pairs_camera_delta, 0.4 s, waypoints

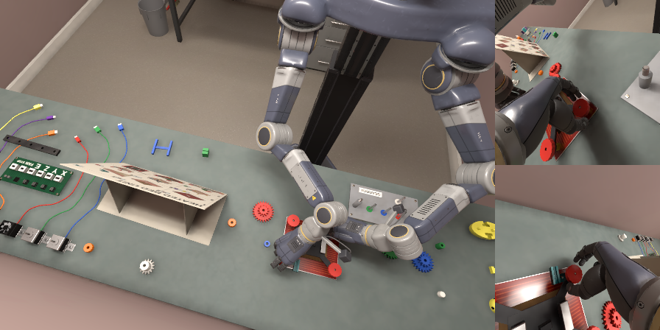R 126 294 839, -3 47 88, -82 50 -30, 47, tips 15 16 124, 24 78 125, 6 78 125, -10 40 66, -21 39 60. L 302 219 885, -3 47 88, 82 51 -25, 47, tips 15 -16 124, 23 -78 125, 6 -78 125, -10 -40 66, -21 -39 60. Base. Camera 921, 3 -47 -88

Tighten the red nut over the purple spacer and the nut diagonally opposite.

R: position x=+1 y=+0 z=+0 rotation rx=+1.2 ry=-16.5 rz=-31.1 grip=+1 thumb thumb_x=+0 thumb_y=+0 thumb_z=+0 index index_x=+1 index_y=+0 index_z=+0 middle middle_x=-1 middle_y=+0 middle_z=+0 ring ring_x=+0 ring_y=+0 ring_z=+0 little little_x=+0 little_y=+0 little_z=+0 | L: position x=+1 y=-1 z=+1 rotation rx=+1.1 ry=-17.4 rz=-33.7 grip=+1 thumb thumb_x=+0 thumb_y=+0 thumb_z=+0 index index_x=+0 index_y=+0 index_z=+0 middle middle_x=+0 middle_y=+0 middle_z=+0 ring ring_x=+0 ring_y=+0 ring_z=-1 little little_x=+0 little_y=+0 little_z=+0 | base forward=+0 left=+0 turn_left=+0.0
